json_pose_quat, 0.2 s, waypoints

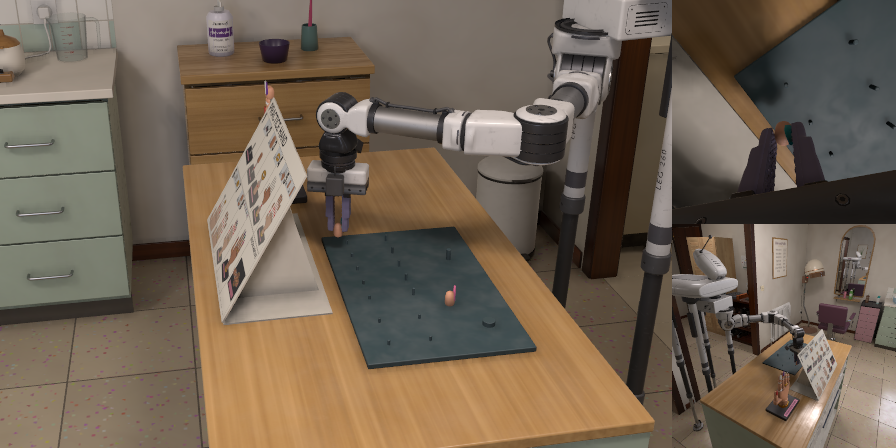R 781 36 71, 0 0 -100, -87 49 0, 16. Base. Camera 1308 1527 825, -30 -85 -43, -94 33 0
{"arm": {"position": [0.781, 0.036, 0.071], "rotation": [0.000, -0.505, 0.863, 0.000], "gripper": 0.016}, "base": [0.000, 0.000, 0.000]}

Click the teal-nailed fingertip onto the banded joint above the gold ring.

{"arm": {"position": [0.781, 0.031, 0.131], "rotation": [0.000, -0.521, 0.853, 0.000], "gripper": 0.000}}
